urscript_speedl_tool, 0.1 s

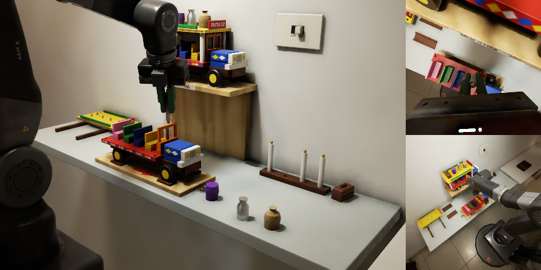R -85 259 998, 6 96 26, 98 0 -22, 11. Base. Camera 1222, 0 32 95, 100 -1 0

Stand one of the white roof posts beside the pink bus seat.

speedl(in_tool([0.125, -0.250, 0.029, 0.04, 0.03, -0.09]), a=5)
rq_move(255)
set_base([0.000, 0.000, 0.00])
